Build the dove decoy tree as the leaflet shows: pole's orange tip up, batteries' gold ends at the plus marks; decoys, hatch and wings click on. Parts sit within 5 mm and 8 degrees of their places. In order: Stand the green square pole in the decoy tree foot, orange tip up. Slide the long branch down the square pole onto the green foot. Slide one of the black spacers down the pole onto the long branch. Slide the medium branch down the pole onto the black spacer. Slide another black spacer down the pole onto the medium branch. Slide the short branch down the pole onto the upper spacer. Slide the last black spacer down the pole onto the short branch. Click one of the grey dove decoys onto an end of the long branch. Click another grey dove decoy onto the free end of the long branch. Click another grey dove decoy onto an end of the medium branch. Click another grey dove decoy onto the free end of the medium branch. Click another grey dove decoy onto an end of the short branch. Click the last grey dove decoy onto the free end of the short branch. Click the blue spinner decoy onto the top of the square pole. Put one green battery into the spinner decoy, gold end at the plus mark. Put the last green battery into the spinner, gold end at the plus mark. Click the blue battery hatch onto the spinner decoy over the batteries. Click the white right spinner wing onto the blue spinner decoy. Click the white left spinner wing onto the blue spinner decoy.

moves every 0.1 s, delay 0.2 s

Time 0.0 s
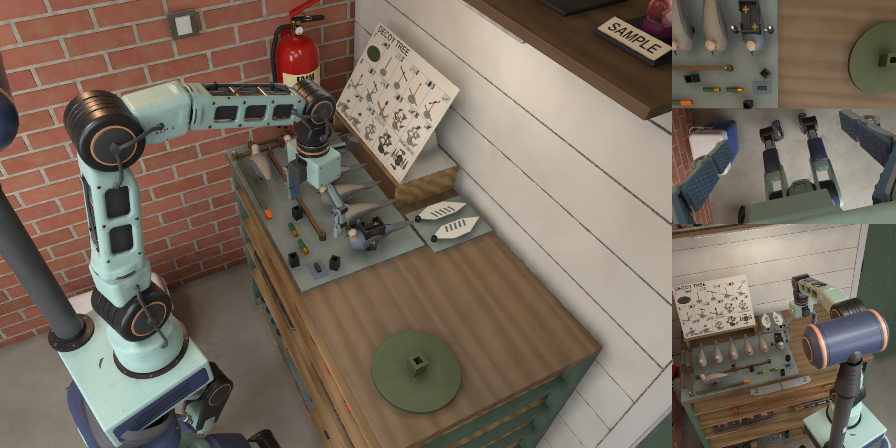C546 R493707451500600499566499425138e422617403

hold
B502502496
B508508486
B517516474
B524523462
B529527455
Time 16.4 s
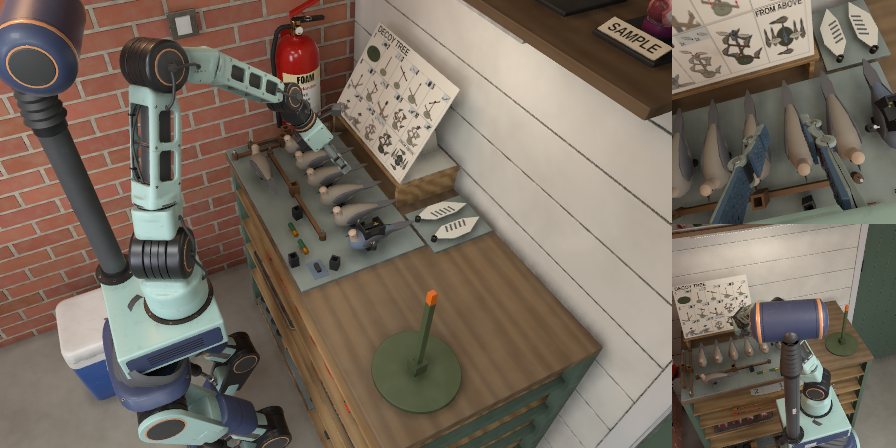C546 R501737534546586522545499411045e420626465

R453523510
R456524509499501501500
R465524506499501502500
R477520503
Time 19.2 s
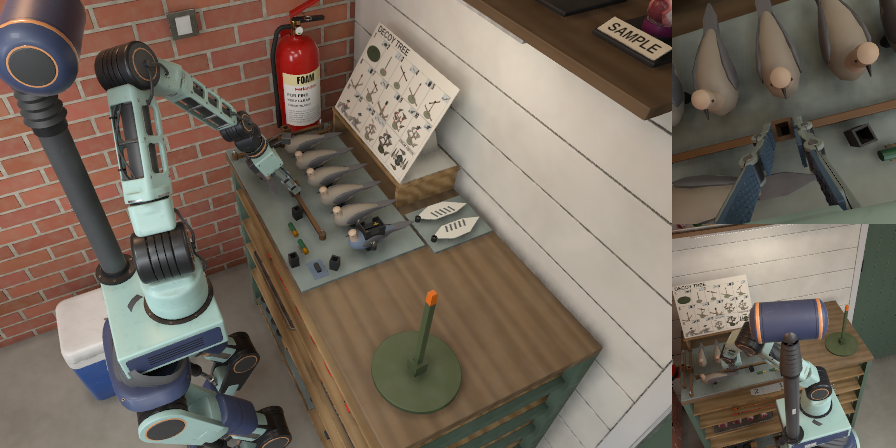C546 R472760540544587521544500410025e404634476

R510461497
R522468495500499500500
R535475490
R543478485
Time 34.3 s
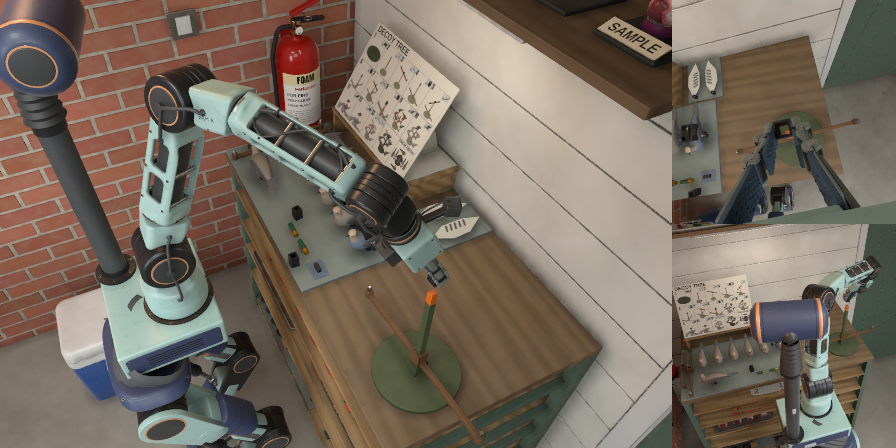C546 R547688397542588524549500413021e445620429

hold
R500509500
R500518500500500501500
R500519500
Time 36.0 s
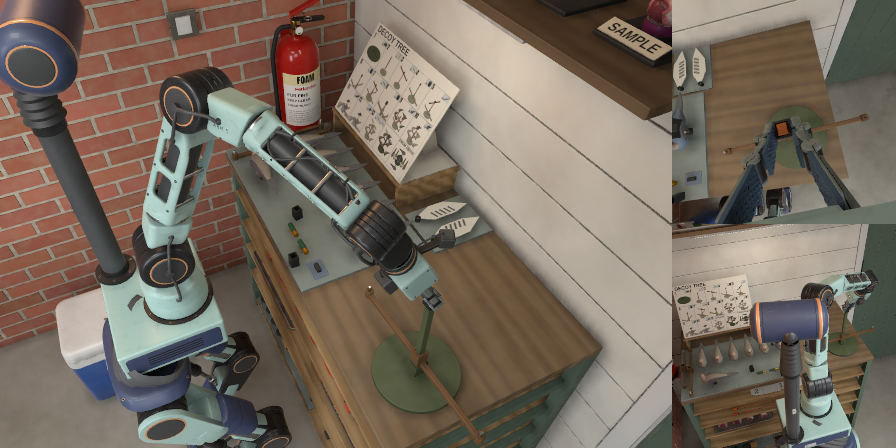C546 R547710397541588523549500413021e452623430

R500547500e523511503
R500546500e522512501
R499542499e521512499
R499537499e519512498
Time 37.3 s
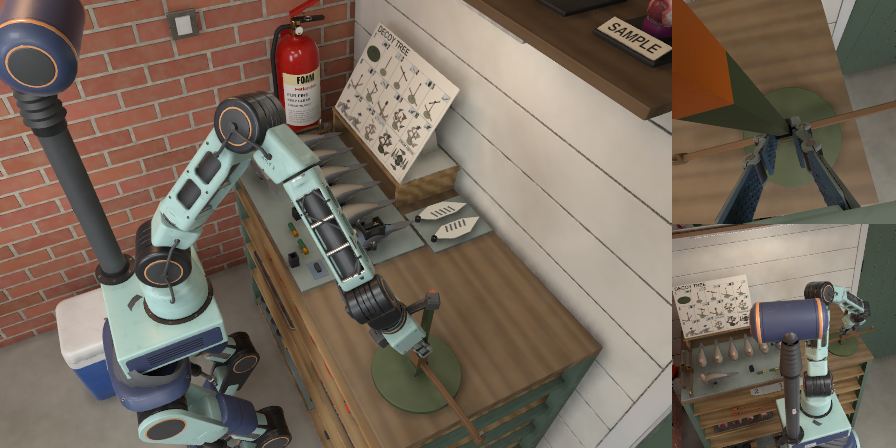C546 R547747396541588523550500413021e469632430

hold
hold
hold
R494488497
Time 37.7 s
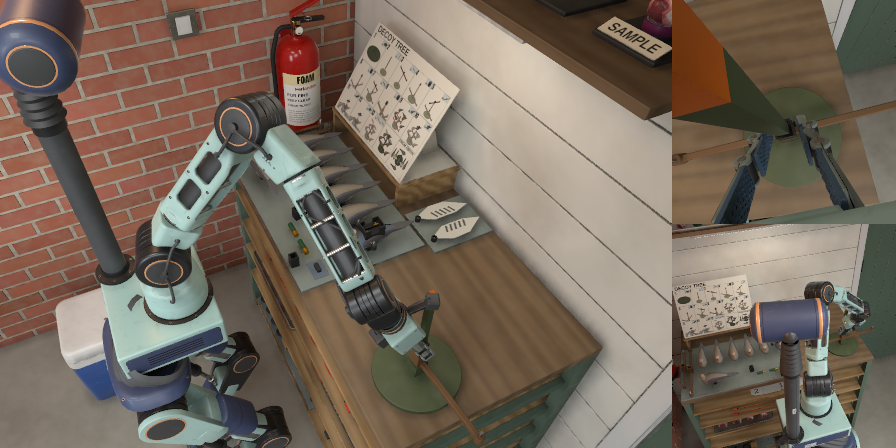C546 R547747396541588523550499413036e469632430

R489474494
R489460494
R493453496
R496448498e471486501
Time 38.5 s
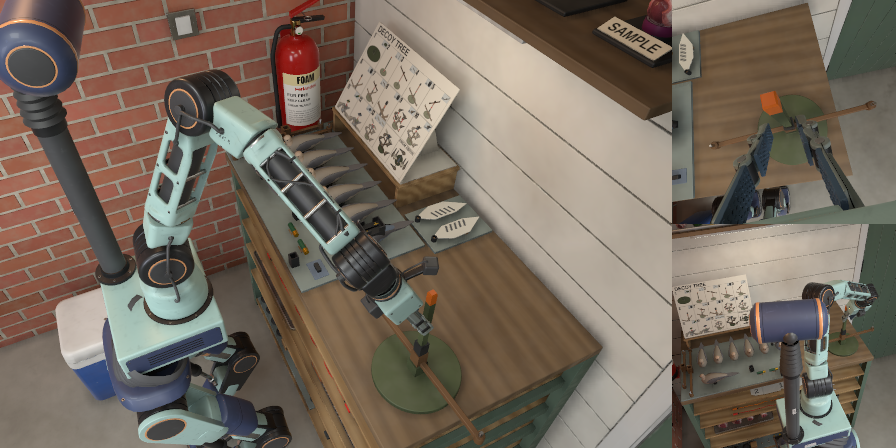C546 R543713394541588523550499413036e449621429

R506451517500494500509
R508458527501492500500
R509463536501491500500
R509471543500491500500
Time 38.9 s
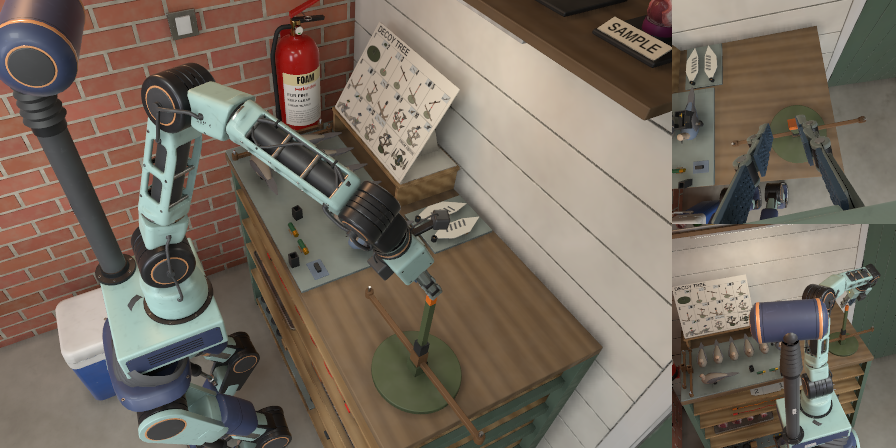C546 R545692401539588526557499418044e443619429

R508477547500491500500
R508484550501490500500
R506489552501490500500
R504494552500491500500e501502511
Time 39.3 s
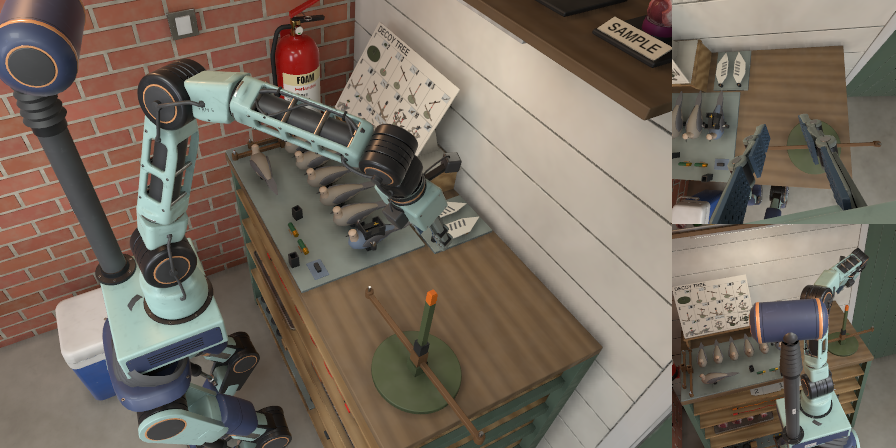C546 R549681422535588531568499427045e442619431

R502496553500491500500e501502512
R500500553501491500500e501501511
R499502552501491500500
R497504553501491500500
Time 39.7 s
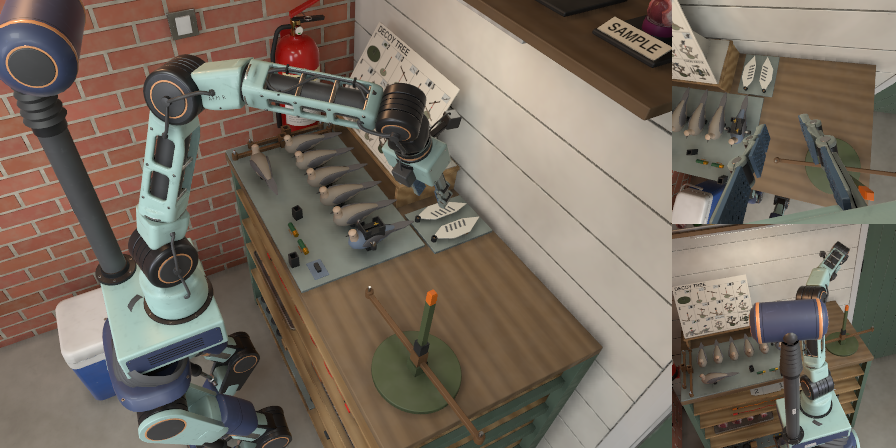C546 R550680445530589536577499437045e443620436

R496506553500491500500
R494508551500491499500
R492510551501491500500
R490511552501491500500
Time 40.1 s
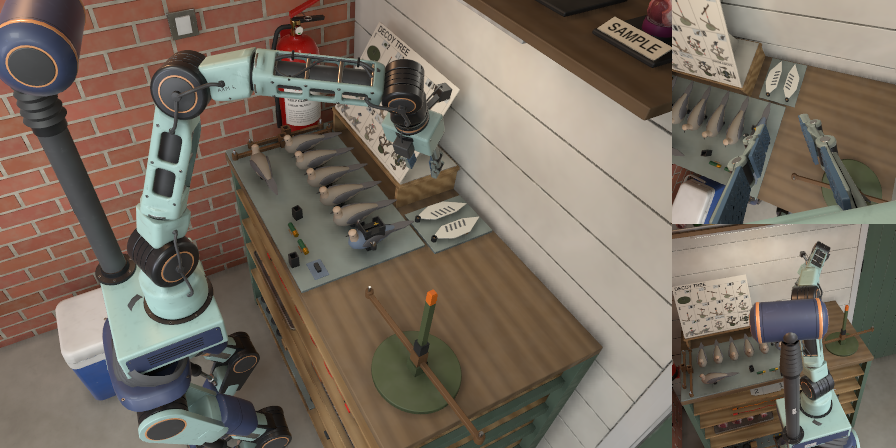C546 R548682468525589539585499448045e443621441

R490512550500492500500
R487513549500492500500e500504516
R486514549501492500500e500505517
R485515549501491500500
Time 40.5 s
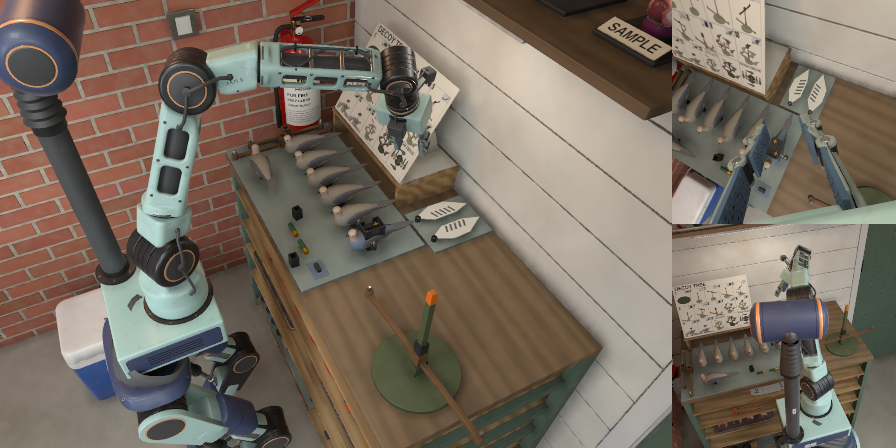C546 R544688490519589542591499459045e443622447

R484516547500491500500
R482517547500492500500
R480517546501492500500
R479518545501492500500
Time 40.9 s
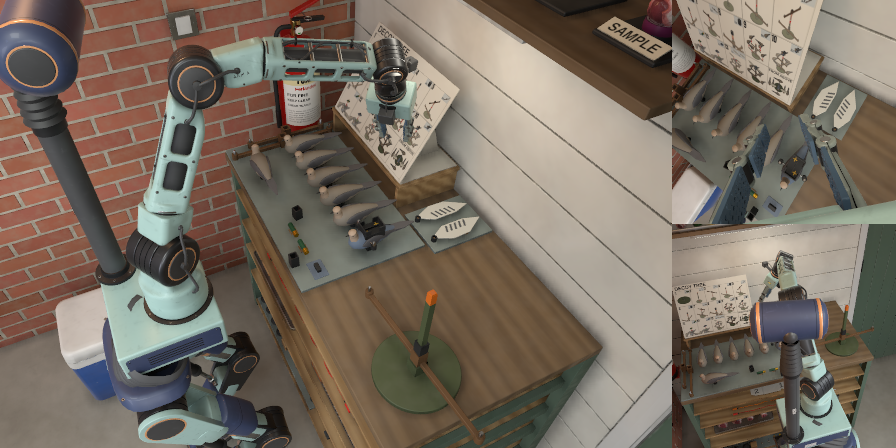C546 R537695512513589544596500472045e444625454

R478519545500492500500
R476519545500491500500e498508519
R476519542501492500500e497508518
R474520542501492500500e497508517
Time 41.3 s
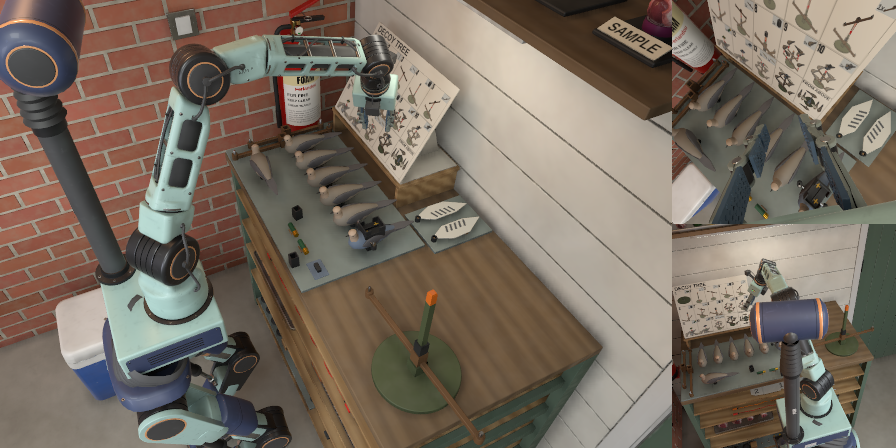C546 R525704534507589546599500486045e444628461

R473521541500492500500
R472521539500492500500
R472521538501492500500
R470521537501492500500
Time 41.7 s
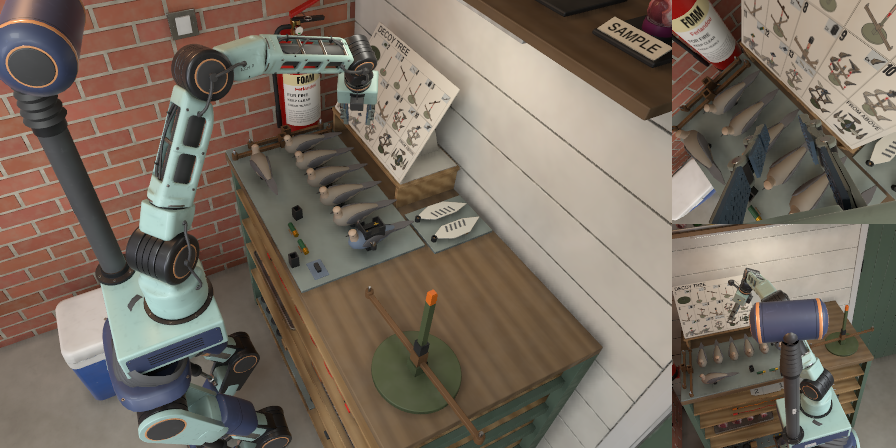C546 R515712550502589546600500496045e443632469

R470522536500492500500
R469522535500492500500e494512519
R467523535501492500500
R466524534501492500500
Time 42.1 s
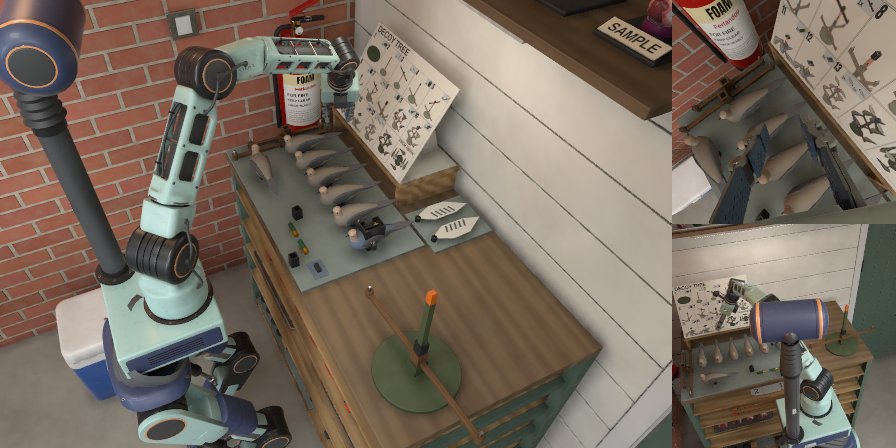C546 R502722566496589546600500509045e442637477

R467523532500492500500
R465524530500492500500
R463526530500492500500
R464526528501492500500e492517519
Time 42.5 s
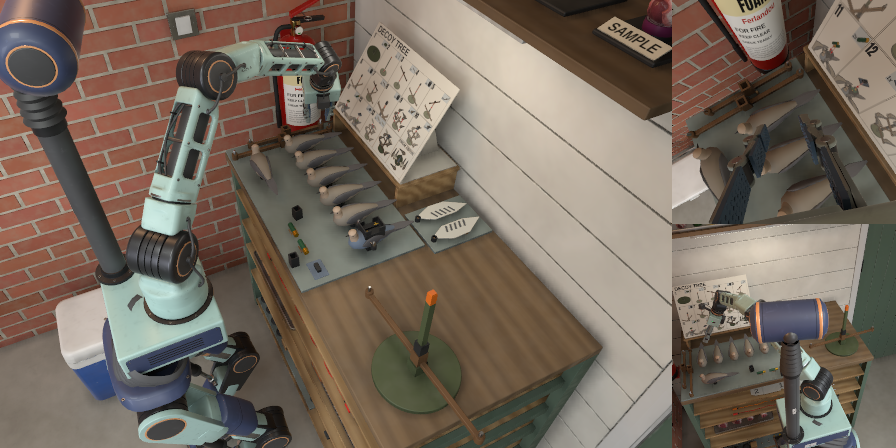C546 R486733581490589545598500522045e440643485

R464526527501492500500
R464528525500491500500
R466529522500490500500
R474527516501491500500
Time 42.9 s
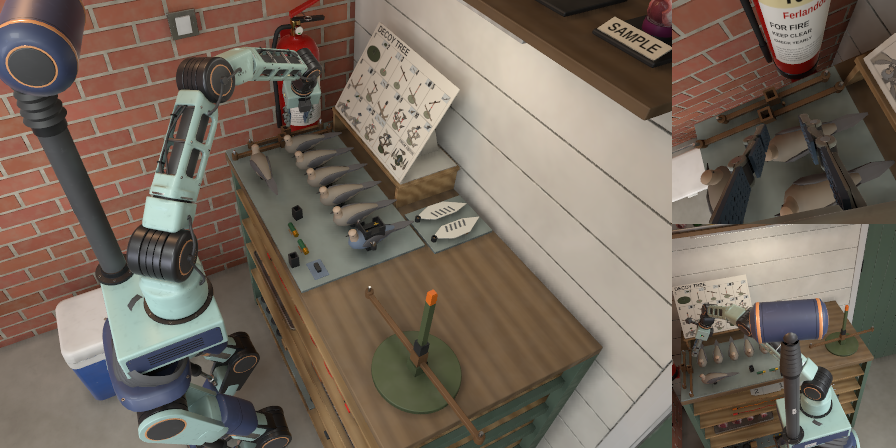C546 R468747594483589543593500536045e437652493

R483521510501493500500
R492512504
hold
hold
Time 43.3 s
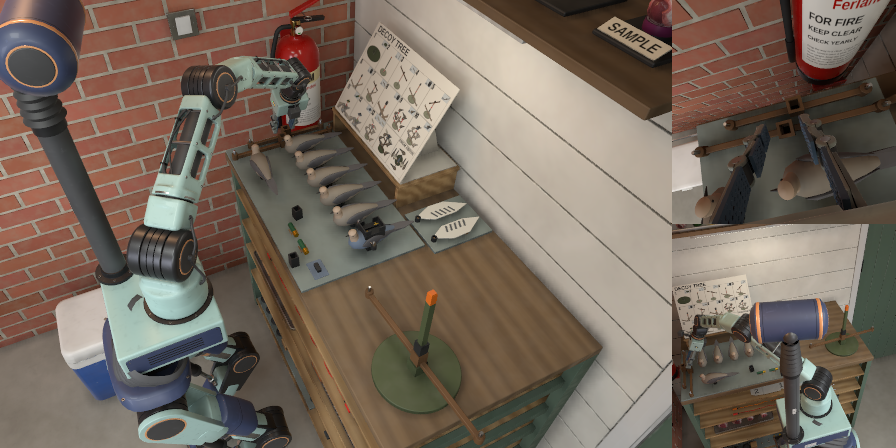C546 R462754598480589542590500544045e437658498

R500500500
R500502500500499500500
R499512501
R500522502500500500500
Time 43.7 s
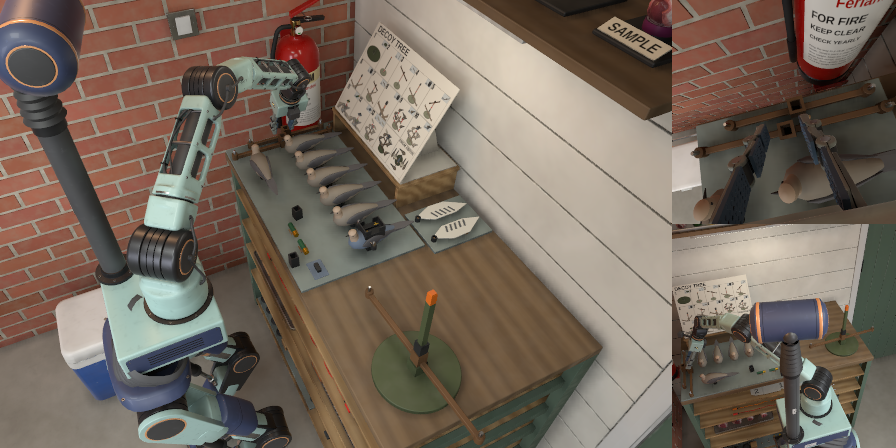C546 R461755598480589542590500544045e437658498

R500525501
R500519500
R500511500
hold
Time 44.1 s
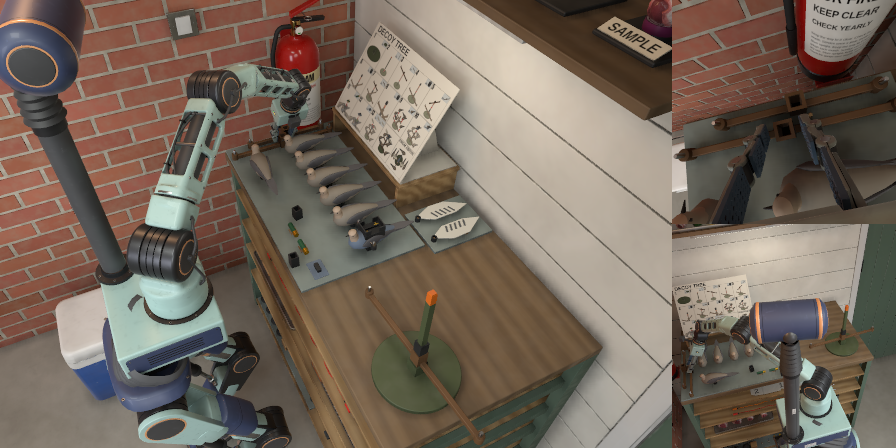C546 R461764598480589542590500545045e439662500

hold
R500499500500500500460
R500500500500500500460
R500500500500500500460
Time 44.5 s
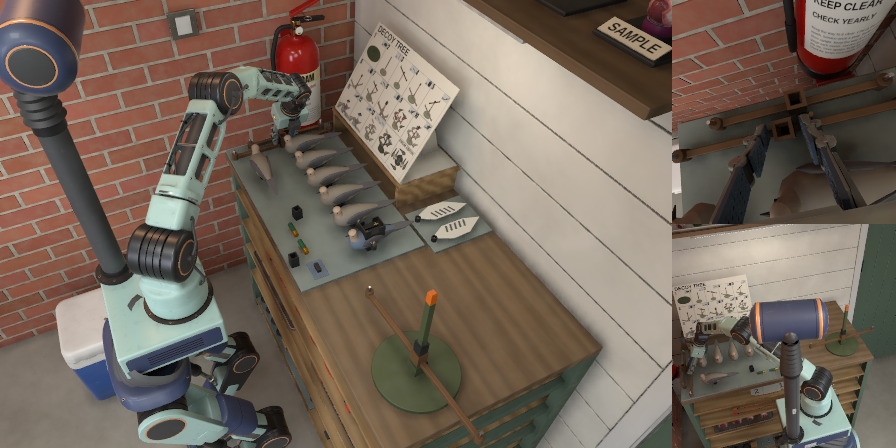C546 R461765599480589542590500544042e439663500

R500500500500500500468
hold
hold
hold
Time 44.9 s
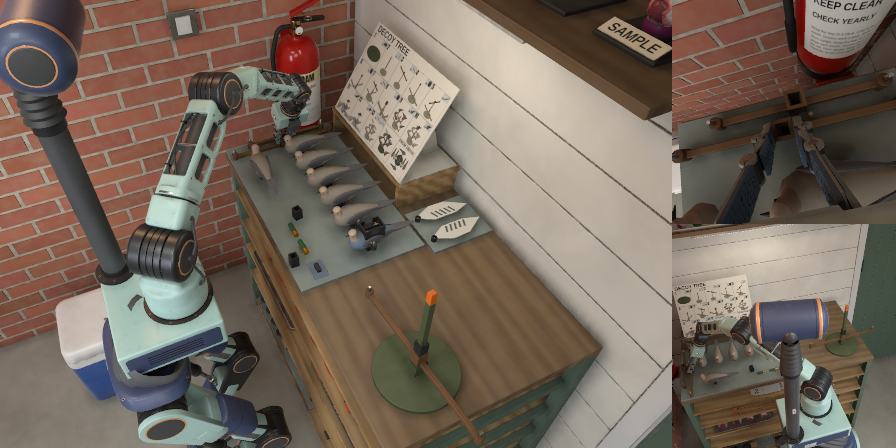C546 R461765599480589542590500544025e439663500

hold
R500486500
R500471500e492487494
R500457499500501500500
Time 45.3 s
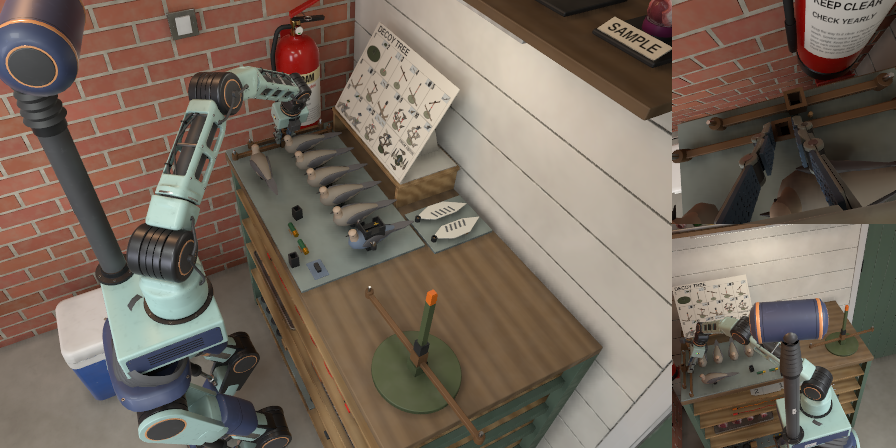C546 R462761599480589542590500544025e439662500

R502452499500503500500
R510449496500509500500
R517453491500514500500
R523457487500516500500
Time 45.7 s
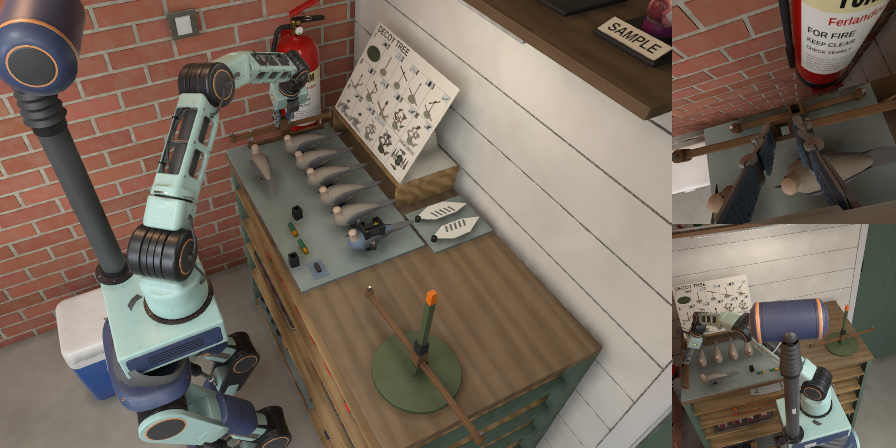C546 R464742598483589543593499538025e435652495

R530462483500516500500e493481485
R534465479500517500500
R536469477499517500500
R537472475499517500500
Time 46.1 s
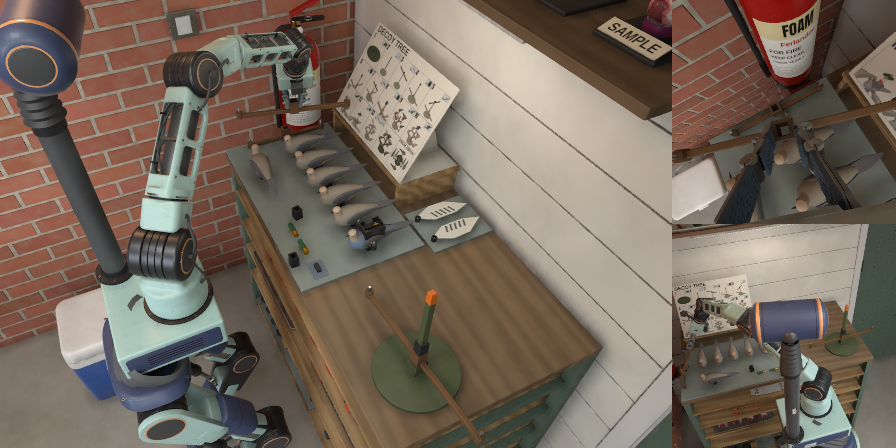C546 R476725590494588547599499513025e432643487

R537475473500517500500
R537477470500517500500
R537478468500517500500
R537480468500517500500e497491489
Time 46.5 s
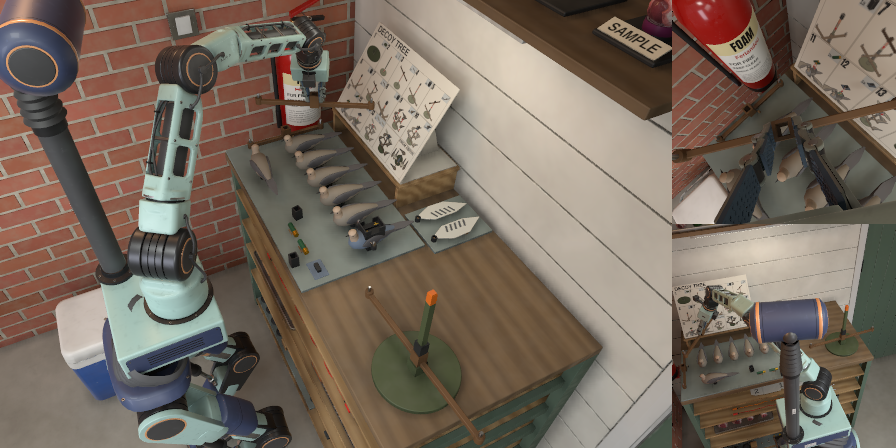C546 R492713578506588547599500487025e432636480

R537481466499517499500
R535482464499517499500
R534483463500517500500
R533484462500517500500
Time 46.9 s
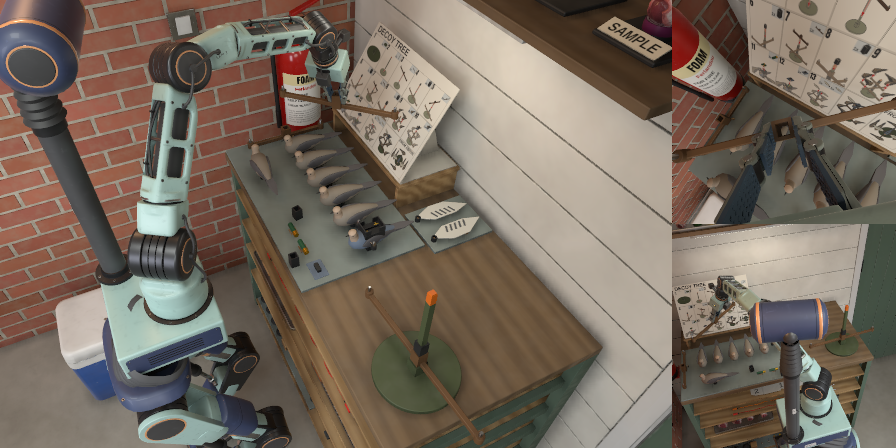C546 R508705563519588543592499462025e430632474

R532486461499517500500
R531486459499518500500e498495493
R531486457500518500500e497495493
R529487456500517500500e498495493
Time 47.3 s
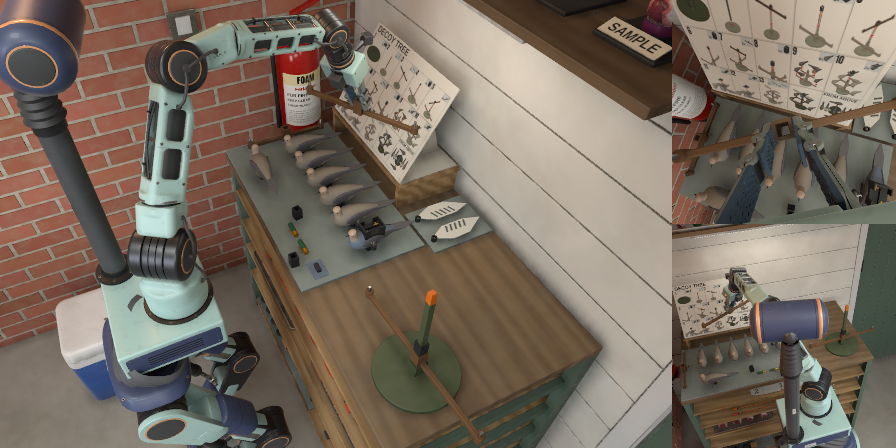C546 R522698546529588537579499439025e430629470

R527488456499517500500
R525489455499518500500
R525490454500518499500
R523490454500518499500
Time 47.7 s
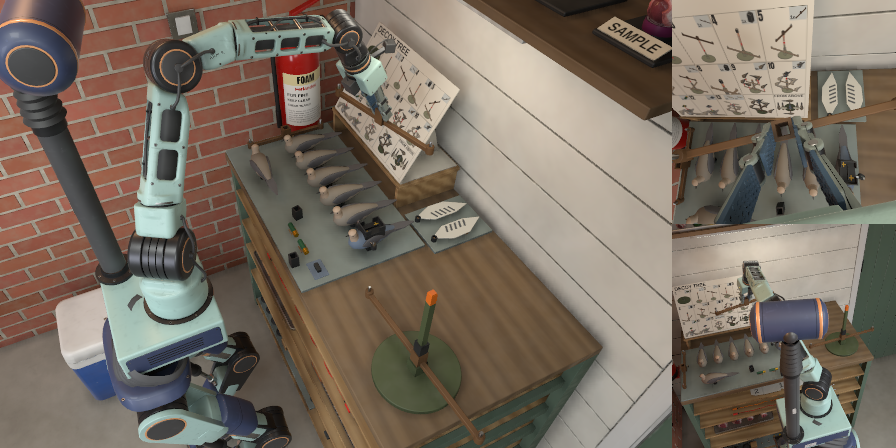C546 R535693526538588528560500420025e430627466

R522490452499518500500
R519492452499517500500e500500499
R517493451500517500500
R515492451500518500500
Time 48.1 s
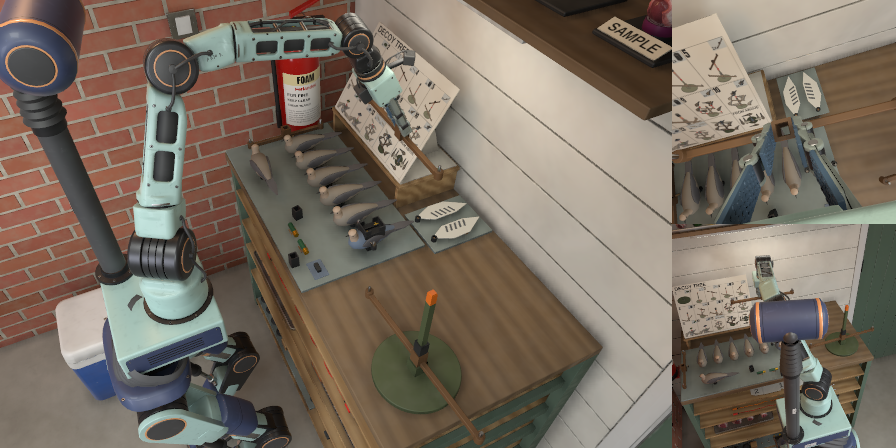C546 R544688504544588517536499407025e430626464

R515492449499518500500
R514494448499518500500
R512495448500518500500e504502503
R510495448500518500500
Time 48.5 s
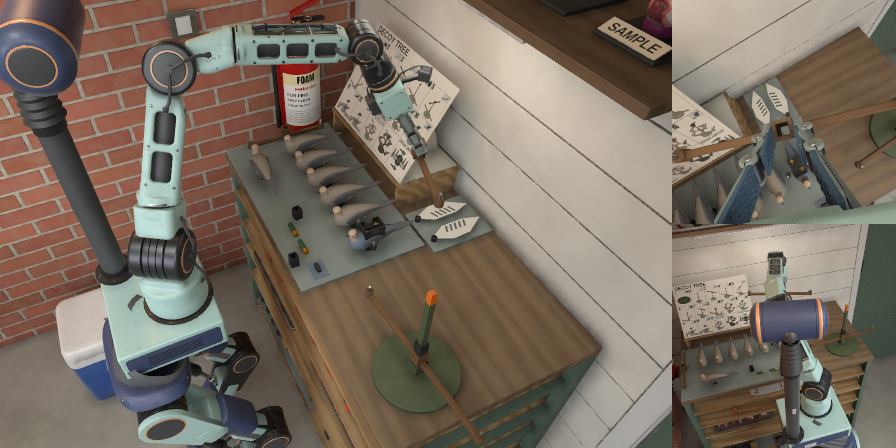C546 R551685482547588504510499400025e432625462

R508495449499518500500
R506496447499519500500
R504496448500518500500
R503497446499518500500
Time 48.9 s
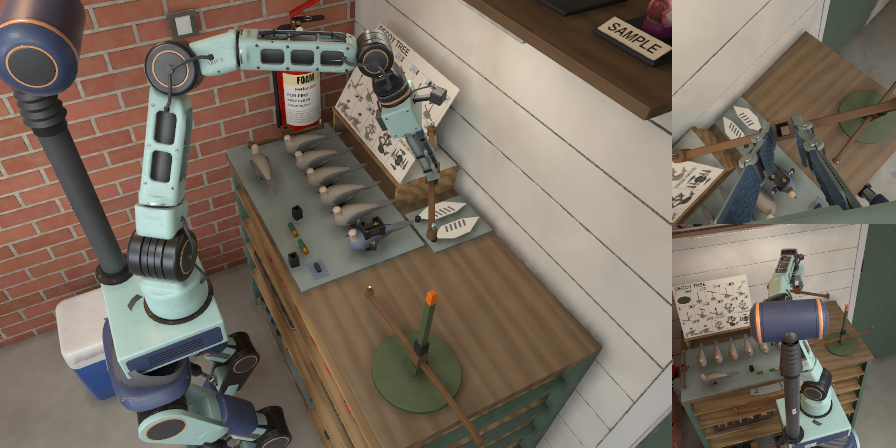C546 R554683456546588489478500402025e434626463

R501498447499518500500
R499499449500518500500e511505505
R498499448500519500500
R496500450499518500500
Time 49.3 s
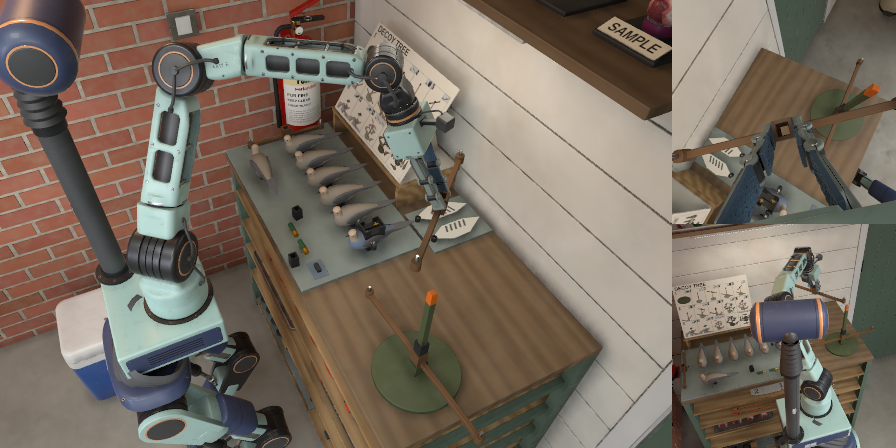C546 R554682436542588479455500411025e438627463

R494501452499518500500
R493502455499518500500
R492503458500518500500
R492505463500518500500
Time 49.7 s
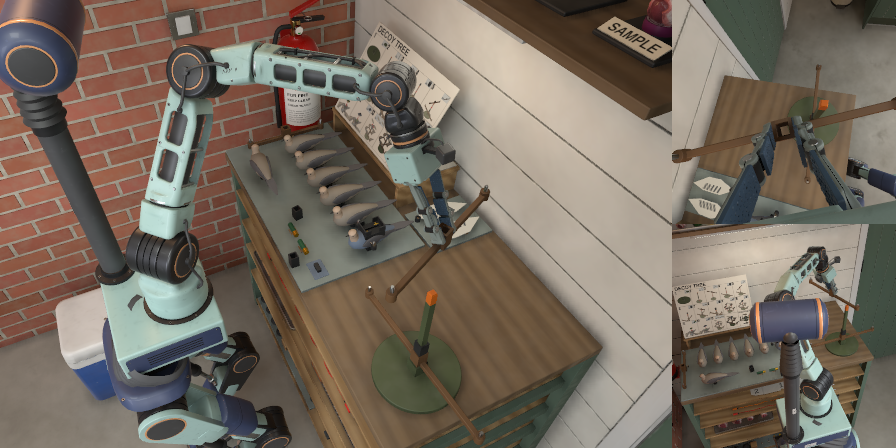C546 R552683414535588468432500427025e445629464

R492506469499517500500
R494507479499514500500
R496506488500511500500
R498503495
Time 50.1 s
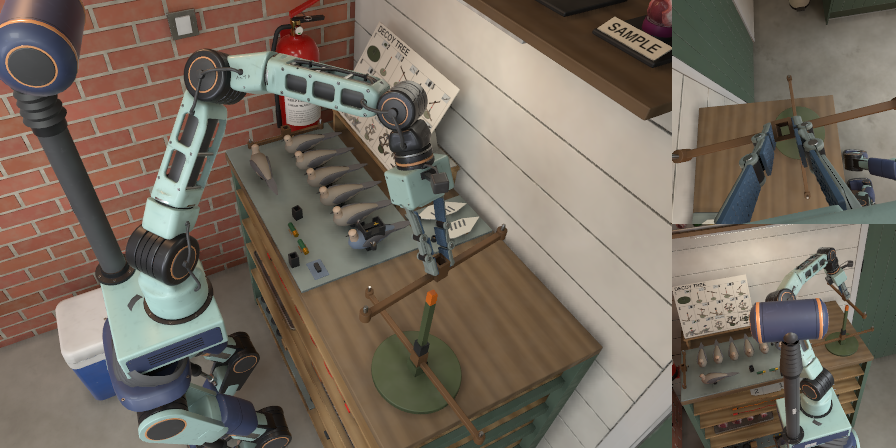C546 R549685400526588460416500446025e452633465

hold
hold
R500509500499500500500
R500519499
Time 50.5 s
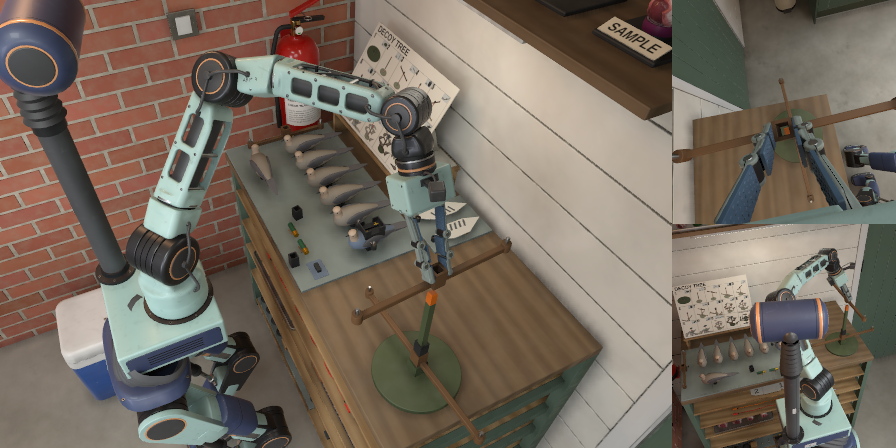C546 R548686399524588459413500450025e453634465

R501519500
R500515500e502505505
R499519500e502505506
R500526500e503505506
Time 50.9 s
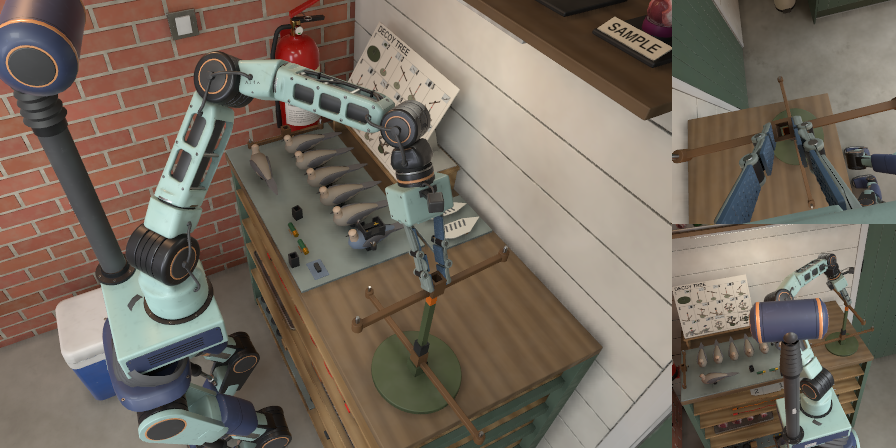C546 R548694399523588458413499450025e454635468

R500537500e505507507
R500546500e507509507
R500549500e509510507
R500549500e511511506
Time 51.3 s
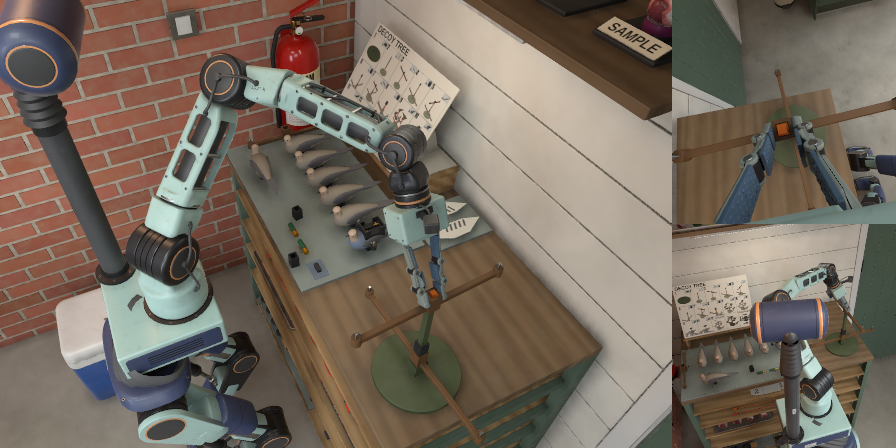C546 R548710399523588458413499450025e456639471

R500545500e511511505
R499541500e511510503
R499530500e509507502
R500519500e506504501
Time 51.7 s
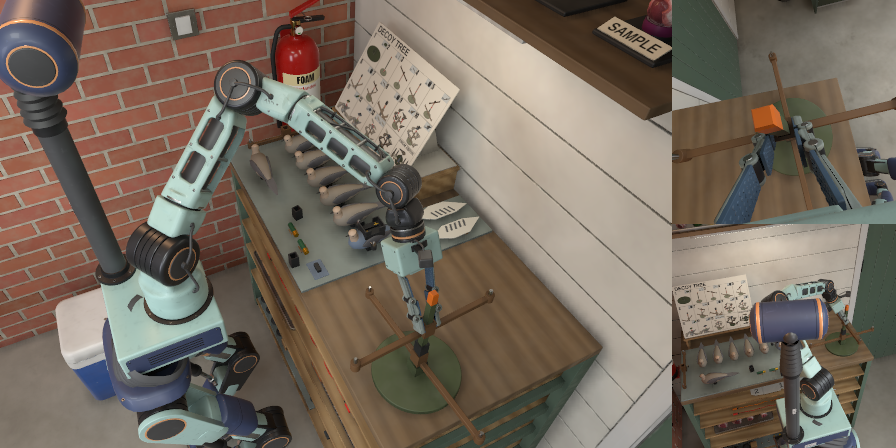C546 R548730399523588458413499450025e461644473

R499509500e503502500
hold
hold
hold
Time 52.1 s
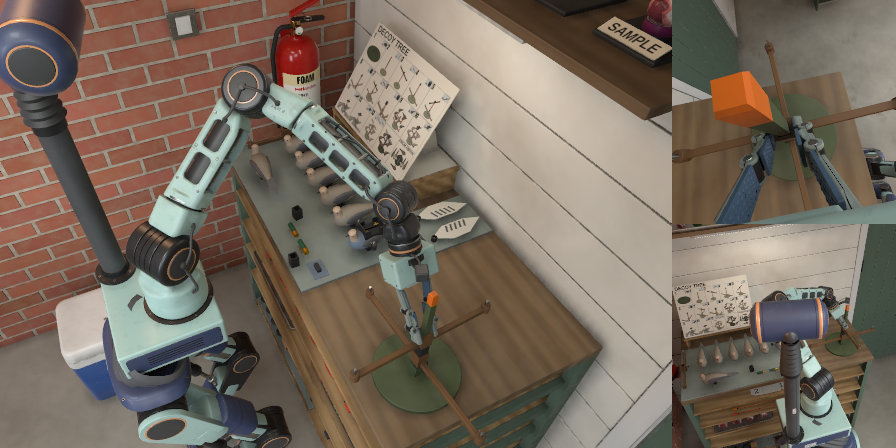C546 R548735399524588458413499450025e463645473

R500501500500500500515
hold
hold
hold
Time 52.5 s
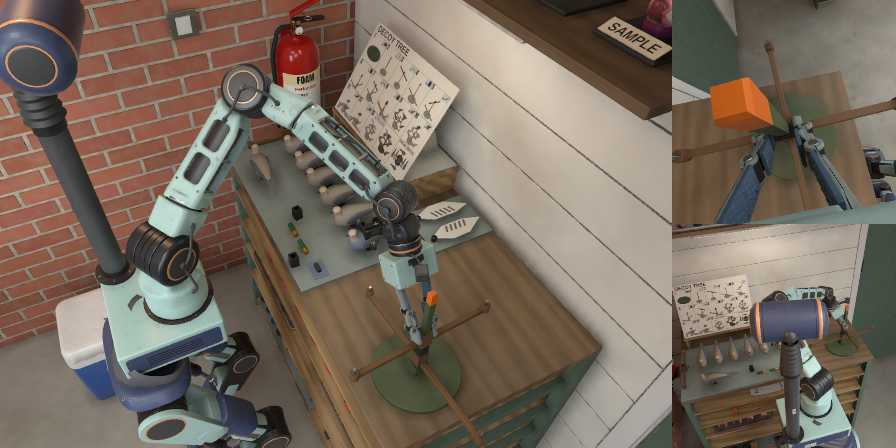C546 R548736399524588458413500450031e463645473

hold
hold
R497487506
R494473511
R494461510
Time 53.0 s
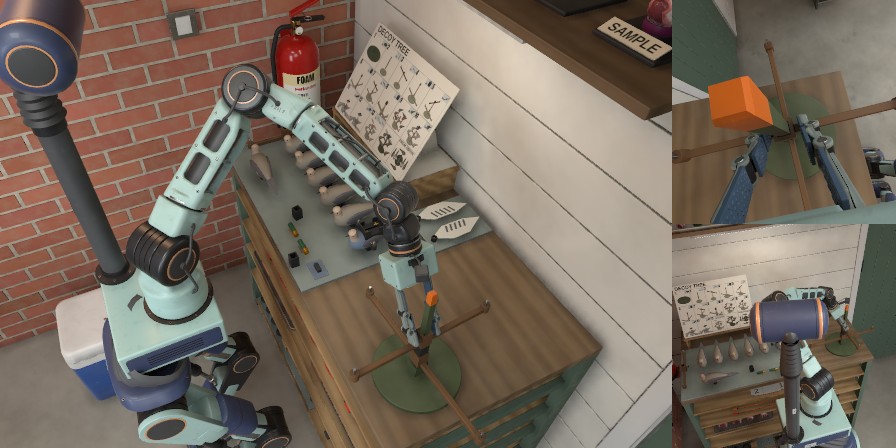C546 R548735399524588458413499450040e461644474

R496453506
R498448503e486490497
R500448501
R501455501
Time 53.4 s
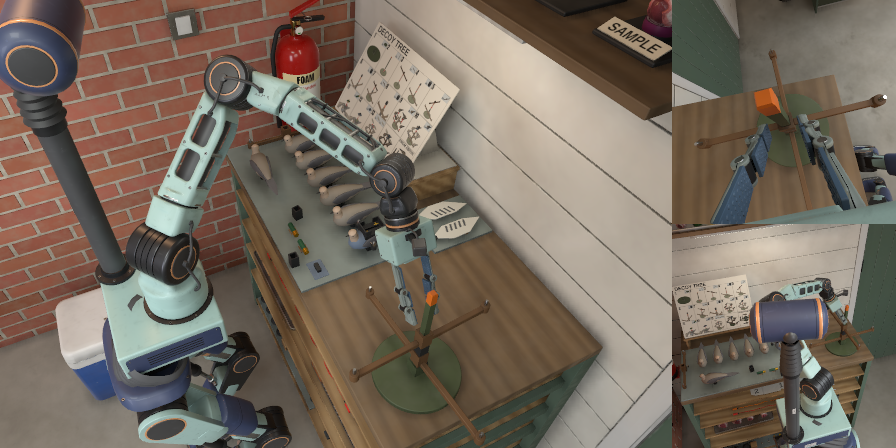C546 R546717403524588458413500450040e453639473

R501465502501498501500
R501478511502493501500
R500491521503488502500
R498501534504485503500
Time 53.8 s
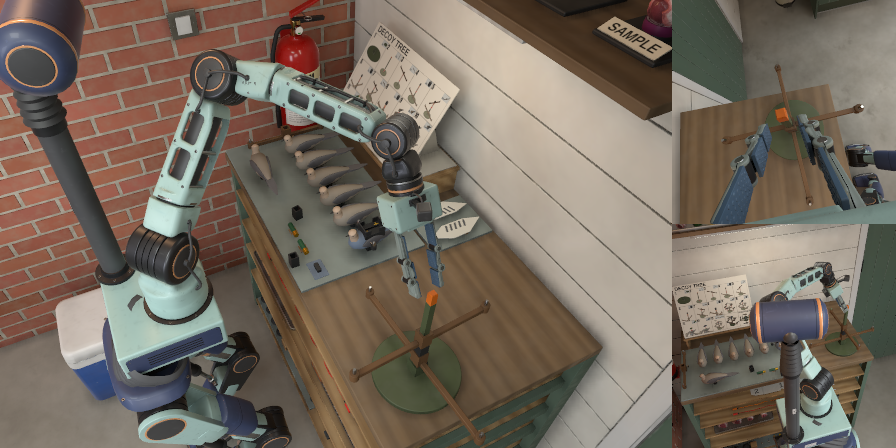C546 R546699404524588460415500448040e449634470

R496508542504484504500
R493513546504483504500e481493498
R489517549504482504500
R485519547504482505500
